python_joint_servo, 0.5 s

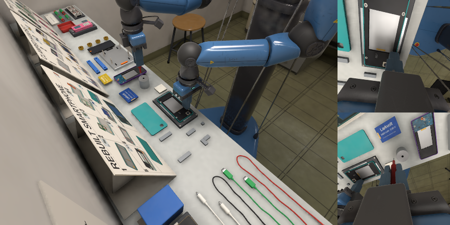R joints -2 -3 113 0 -110 15, 409 -203 158, 0 0 -100, -23 -97 0, 13. L joints -40 -2 90 0 -88 -50, 342 -3 36, 0 0 -100, -100 0 0, 0. Torso joints 786. Base. Camera 694 349 605, -38 -50 -78, -78 63 -2
right.servo_j([-0.038, -0.054, 1.977, -0.001, -1.921, 0.266])
right.gripper.move(0.013)
left.servo_j([-0.696, -0.035, 1.573, 0.000, -1.535, -0.873])
left.gripper.move(0.000)
torso.move(0.786)
base.move(0.000, 0.000, 0.000)

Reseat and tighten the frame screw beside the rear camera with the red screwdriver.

right.gripper.move(0.000)
left.servo_j([-0.700, -0.029, 1.558, 0.000, -1.526, -0.870])
left.gripper.move(0.003)
